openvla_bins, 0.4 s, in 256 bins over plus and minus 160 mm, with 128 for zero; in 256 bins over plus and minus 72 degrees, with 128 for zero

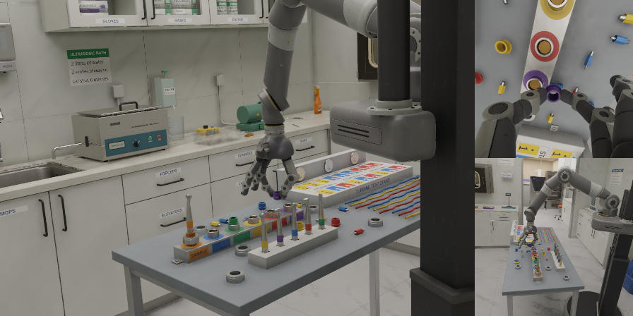R 121 100 1673, 5 98 20, -84 -7 54, 17, tips 0 -22 175, 30 98 175, 0 18 177, -30 98 175. Base. Camera 1338, -6 -98 -19

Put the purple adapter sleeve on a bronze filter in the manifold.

148 129 115 128 128 128 3 128 128 128 128 127 128 128 128 128 128 126 129 128 128 128
